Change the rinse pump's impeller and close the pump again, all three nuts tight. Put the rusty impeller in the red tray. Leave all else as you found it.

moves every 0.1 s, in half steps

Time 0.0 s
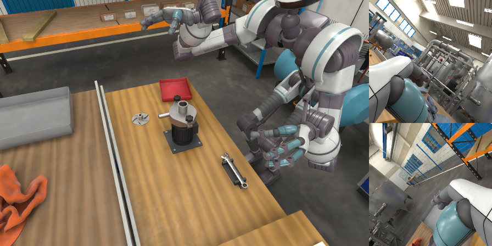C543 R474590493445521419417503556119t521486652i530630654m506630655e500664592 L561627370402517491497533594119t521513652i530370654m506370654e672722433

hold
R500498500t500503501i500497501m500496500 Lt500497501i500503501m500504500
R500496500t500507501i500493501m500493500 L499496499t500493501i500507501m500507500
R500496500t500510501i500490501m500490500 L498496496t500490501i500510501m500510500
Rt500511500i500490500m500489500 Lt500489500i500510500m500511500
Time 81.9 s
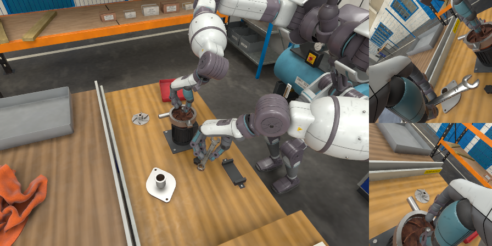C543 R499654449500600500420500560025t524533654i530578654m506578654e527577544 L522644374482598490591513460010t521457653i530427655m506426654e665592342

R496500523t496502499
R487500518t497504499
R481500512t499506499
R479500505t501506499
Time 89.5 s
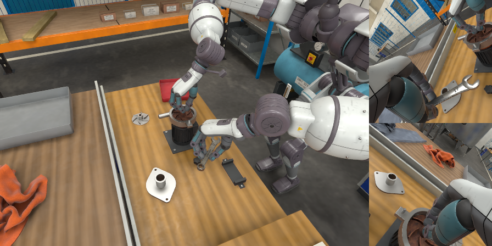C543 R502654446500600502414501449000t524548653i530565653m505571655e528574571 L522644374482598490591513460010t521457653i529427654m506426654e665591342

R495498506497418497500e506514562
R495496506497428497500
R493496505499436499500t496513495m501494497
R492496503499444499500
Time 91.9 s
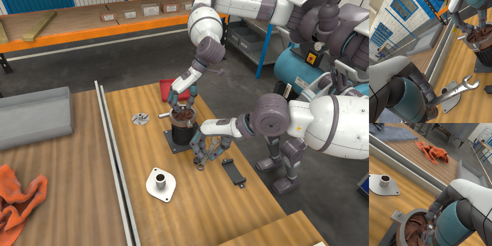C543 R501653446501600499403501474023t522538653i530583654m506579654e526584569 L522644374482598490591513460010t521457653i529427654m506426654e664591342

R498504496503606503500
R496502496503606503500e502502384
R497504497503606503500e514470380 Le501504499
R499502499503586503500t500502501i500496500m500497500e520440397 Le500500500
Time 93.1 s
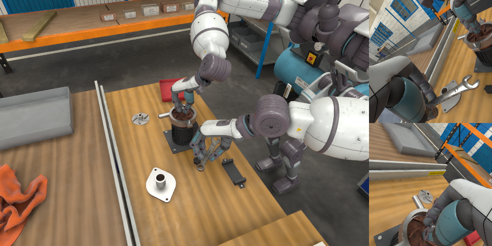C543 R500655445500600500413500549005t522545653i530568655m506573655e529572542 L522644374482598490591513460010t521457653i529427654m506426654e665592342

R503496505499396499500t500511496i499493497m500496498
R503498505499392499500t500512496m501496498
R502498507499392499500t499512496i500494498m501496498e498514619
R500496508499398499500t498514495i500493497m501495498
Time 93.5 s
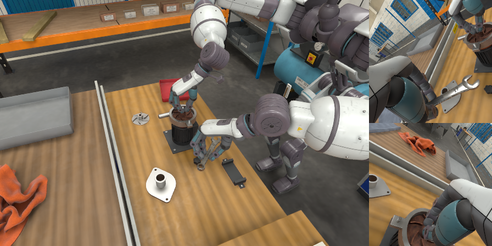C543 R501655445500600501403500475001t524547653i529565653m506572654e527573564 L522644374482598490591513460010t521457653i529427654m506426654e665591342

R498496509497406497500i500494498e505518590
R496498507497412497500m500494498e505518572
R495496506497422497500e504518552
R492496506499432499500e503516538
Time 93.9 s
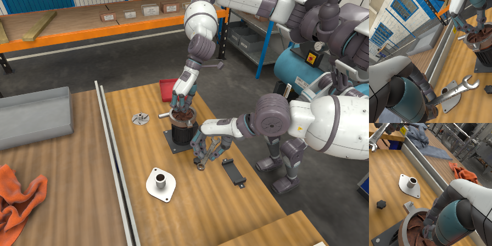C543 R502654446500600501437501422000t524547652i530564653m506571654e528576578 L522643374482598490591513460010t521457653i529427654m506426654e665591342

R492498506499438499500
R492494503499452499500
R492492503499476499500t496513495
R492490503
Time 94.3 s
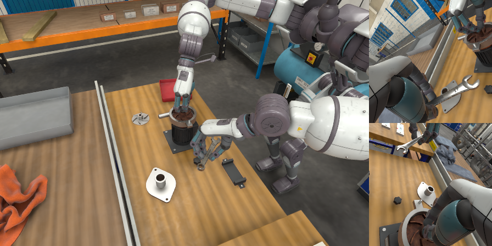C543 R502654447500600500466500406000t525547652i530564653m506571654e528579581 L522644374482598490591513460010t521457653i529427654m506426654e665592342

R493486502
R492484500
hold
Rt494512496m501494497
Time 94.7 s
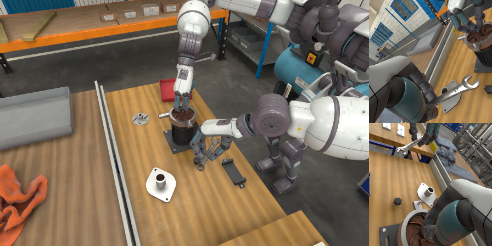C543 R502652447500600500466500406000t525549652i530562653m506570654e528579582 L522644374482598490591513460010t521457653i529427654m506426654e665592342

R493498502500500500500t494511496
Rt496506498m500497498
Rt496501500i500499500m500498499
R493504502500500500500t498501500m500499500
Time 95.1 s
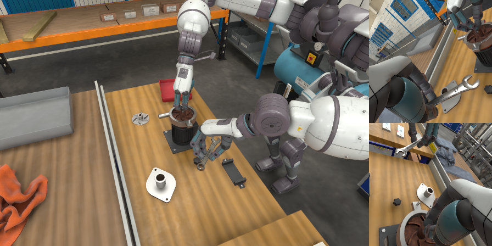C543 R501651447500600500466500406000t522550652i530564653m506569653e528579582 L522644374482598490591513460010t521457653i529427654m506426654e665592342

R493506502500498500500t500501500i500499500m500501501
Rt501501499i500500499
R496506502t501500499m500502500
Ri500501499m500502500
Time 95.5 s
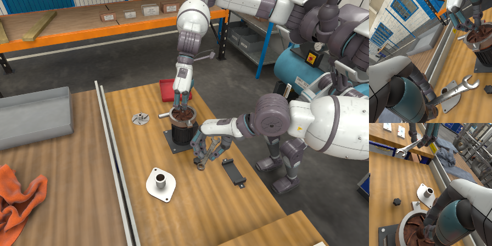C543 R501651447500600500467500405000t523549652i530565653m506569654e528579582 L522644374482598490591513460010t521457653i529427654m506426654e665592342

Rt499499500m500503500
Rt499495500i500505500m500506500
Rt498489501i499513501m500507500
Rt498487501i499515501
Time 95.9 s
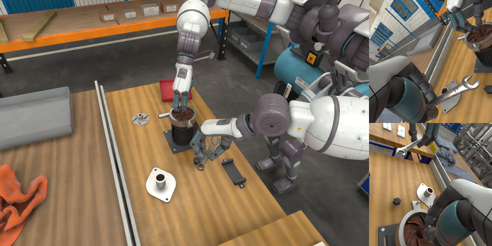C543 R501652447500600500467500405013t522541652i530574653m506576654e528579582 L522644374482598490591513460010t521457653i529427654m506426654e665592342

Rt499492502i499513502m500503501
Rt500498501i500503501
R500500500500514500500i500498501
R501502499500538500500t500502500
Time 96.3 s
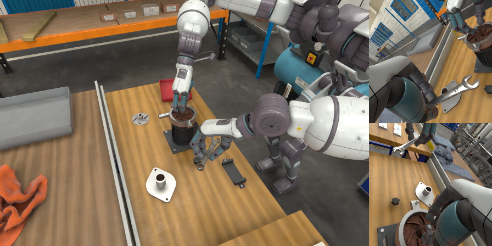C543 R500652447500600500460500408022t521537653i529580655m506578655e528579582 L522644374482598490591513460010t521457653i529427654m506426654e665592342

R501502499500556500500t500501500
R503500497499566501500
R500502497500574503500
R500504497500580503500
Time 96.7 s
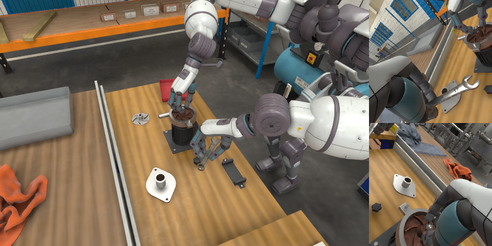C543 R501653447501600500422501438021t521537653i529578655m506578655e528575577 L522644374482598490591513460010t521457653i529427654m506426654e665592342

R501502496500584503500e495484431
R501502496500588503500
R501502496503590503500e498484407
R500504497503590503500
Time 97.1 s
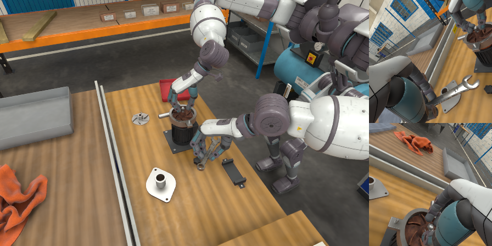C543 R501654446501600499400501497021t521537653i529578655m506578655e527573562 L522644374482598490591513460010t521457653i529427654m506426654e665592342

R498504496503590503500e503496401
R500506497501590501500
R500504497503588503500e506516406
R500502497504572501500t500503500i500495500m500497500
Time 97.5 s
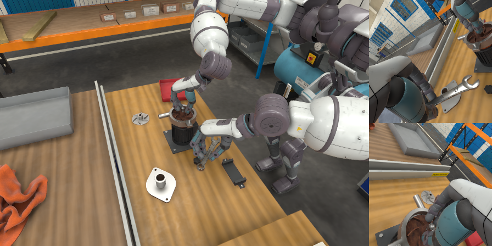C543 R500655446500600499417500556020t521537653i529578655m506578655e528575544 L522644374482598490591513460010t521457653i529427654m506426654e665592342

R500500497503538500500t500505500i500494500m500495500
Rt500505500i501493500m500495500
R500500503t500505500i501493500m500495500
Rt500505500i500498500m500501500
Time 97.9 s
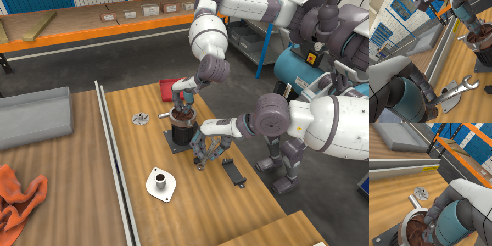C543 R500655446500600499423500564009t521543653i530571656m506573655e528577539 L522644374482598490591513460010t521457653i529427654m506426654e665592342

Rt500505500i500499499m500502500
R501500499500480500500t500505498i499494498m500498499
R501500501500440500500t501510496i499489496m500494498e496482553
R502498504501408499500t502512495i499488496m500492497
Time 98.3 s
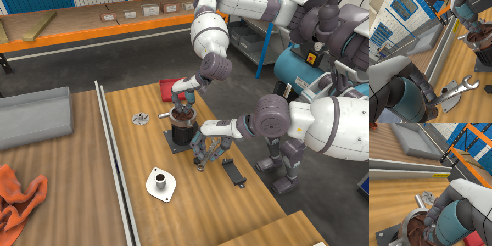C543 R501655445500600500409500541004t522545653i530568654m506573654e528575543 L522644374482598490591513460010t521457653i529427654m506426654e665592342

R504498504499396499500t501511496i500493497m500495498e495484601
R503498505499394499500t501512496i500493498
R502496504499394499500t500514495i500492497m501496498e500504616
R500498506499398499500i499491497m501495498
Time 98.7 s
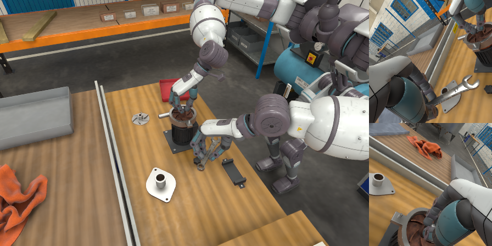C543 R501655446500600501406500466003t522546652i530567654m506572654e527574564 L522644374482598490591513460010t521457653i529427654m506426654e665592342

R500498506497406497500e507504587
R499498504498412496500e509494567
R497496503497422497500
R496496504497432497500
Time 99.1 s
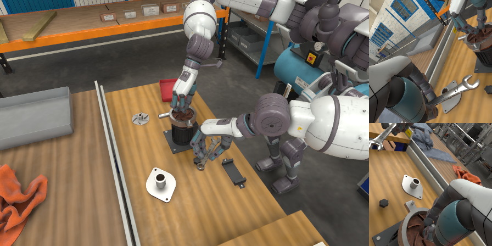C543 R502654446499600501442500419003t522546652i530567654m506572654e528574578 L522644374482598490591513460010t521457653i529427654m506426654e665591342

R496498504497438497500
R496496502499452499500 Li500511496
R494496500499476499500e500504506
R494492500
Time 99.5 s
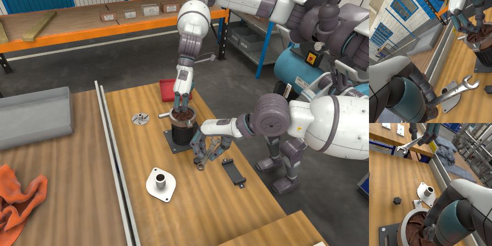C543 R501653447500600500466500406003t522546652i530567654m506572654e528578581 L522644374482598490591513460010t521457653i530427654m506426654e665591342

R497490500501500499500
R499492501t500511497i500493498
R500496500t500509497i500495498m500495498
hold
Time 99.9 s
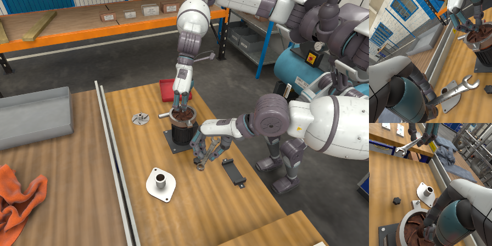C543 R501652447500600500466500406003t521546652i530566654m505572654e528577581 L522644374482598490591513460010t521457653i530427654m506426654e665591342

Rt500509497
hold
R500488500
R499466504
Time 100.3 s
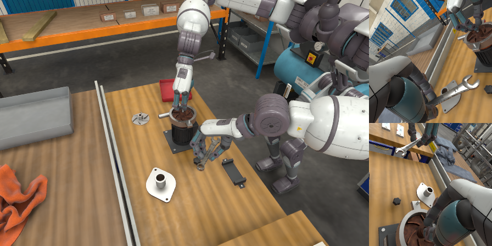C543 R501651447500600500466500406003t521546652i530566654m505572654e529576581 L522644374482598490591513460010t521457653i530427654m506426654e665591342

R491460525
R479474556
R473496575t500510497m501495498e515506562
R473510572501500501500
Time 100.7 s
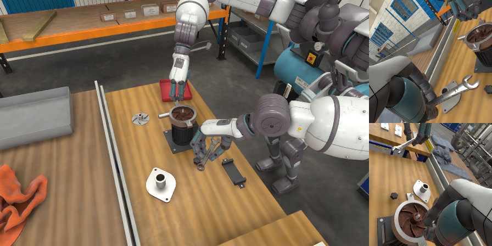C543 R497647459500600500466500406003t521546652i530566654m505572654e531576590 L522644374482598490591513460010t521457653i530427654m506426654e665591342

R481520551t500509498
R491528525
R497530506501500499500
R500518500
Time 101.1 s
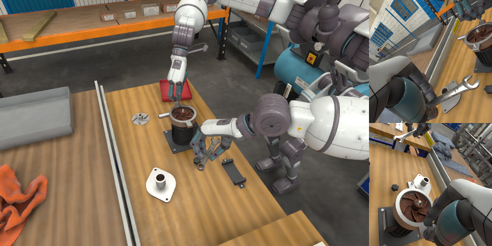C543 R495652463500600501466501406004t521545653i530566654m506572654e532579596 L522644374482598490591513460010t521457653i530427654m506426654e665592342

hold
hold
hold
R500504500
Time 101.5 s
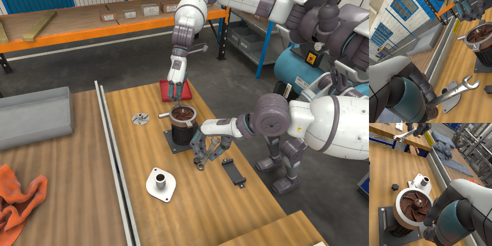C543 R495652464500600501466501406004t521545653i530566654m506572654e532579596 L522644374482598490591513460010t521457653i530427654m506426654e665592342

R501510499
R501512499
R500508500
R500504500
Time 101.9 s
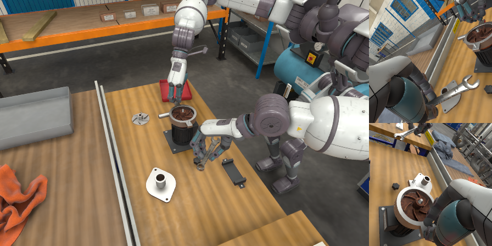C543 R495654463500600501466501406004t521545653i530566654m506572654e531580595 L522644374482598490591513460010t521457653i530427654m506426654e665592342

R500502500
hold
hold
R500506500
R500512500t501507498i500497499m500496498e500496497
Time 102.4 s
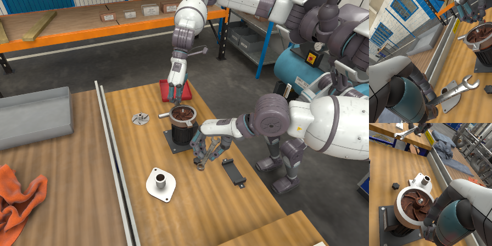C543 R495654463500600501466501406004t521545653i530566654m506572654e531581595 L522644374482598490591513460010t521457653i530427654m506426654e665592342

R500510500t500502499i500499499m500499499e500496497
R500504500t500499500i500501500m500501500
hold
Rt500499500i500501500m500501500
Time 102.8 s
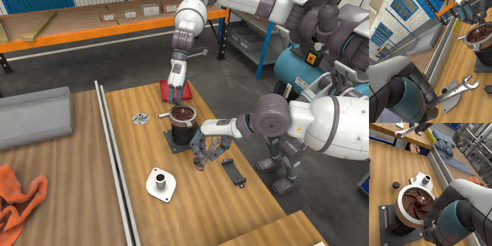C543 R495656463500600501466501406006t521544653i530567654m505574655e531580595 L522644374482598490591513460010t521457653i530427654m506426654e665592342

Ri500501500m500501500
Rt500497500i500504500m500503500
Rt500493500i500511500m500507500
Rt501491500i500515500m501511500
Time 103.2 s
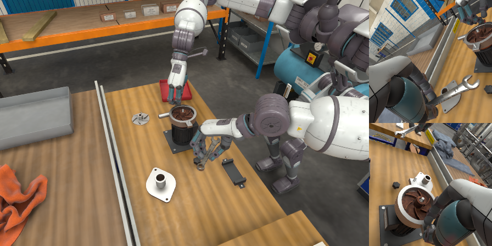C543 R495656463500600501466501406011t520542653i530570654m505576655e531580595 L522644374482598490591513460010t521457653i530427654m506426654e665592342

Rt501492500i500512501m501508500
Rm500503500
R500496500
R500478500
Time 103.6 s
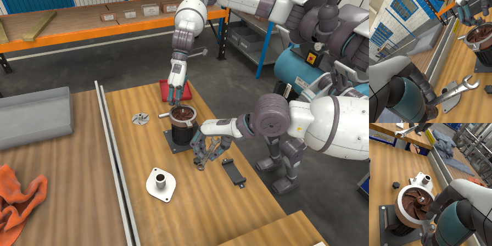C543 R495656463500600501466501406030t521533653i530584655m506584654e531580595 L522644374482598490591513460010t521457653i530427654m506426654e665592342

R500458497500502500500t500498500m500501500
R506448484499512501500t500496500i500504500m500504500
R512452465497524503500t500496500
R521458441495538503500e492480461
